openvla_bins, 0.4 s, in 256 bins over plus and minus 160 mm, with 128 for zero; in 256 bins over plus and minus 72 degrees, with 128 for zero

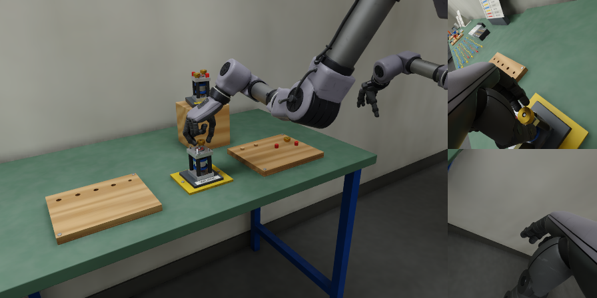R 581 -161 1393, 22 85 48, -17 -45 88, 96, tips 15 -12 123, 26 105 124, 5 106 125, -16 106 122, -40 102 103. L -70 -29 1068, 3 91 41, 98 -11 16, 29, tips 15 -25 124, 22 -69 126, 5 -68 126, -11 -40 66, -27 -38 59. Base. Camera 1365, -3 -92 -40

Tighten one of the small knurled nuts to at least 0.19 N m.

128 128 128 128 128 128 255 128 128 128 128 128 128 128 128 128 128 128 128 128 128 128 127 128 128 126 56 97 76 128 128 128 128 128 128 128 128 128 128 128 128 128 128 128 128 128 128
